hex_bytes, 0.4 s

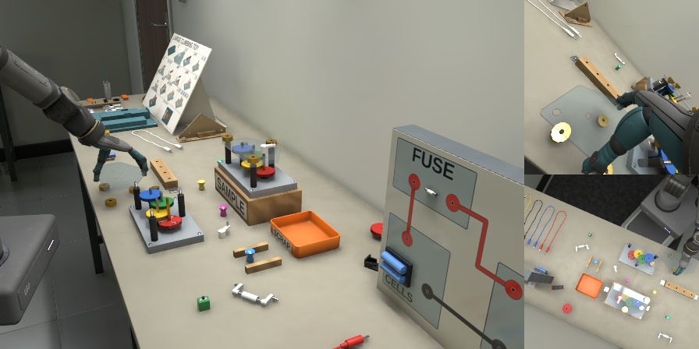R -341 470 1087, -1 100 1, 91 1 42, 81, tips 13 -15 100, 18 95 101, 3 93 103. Base. Camera 1321, 0 40 92, 100 1 0

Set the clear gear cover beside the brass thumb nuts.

8097F193F800800800000800800800800800800800800800800800800
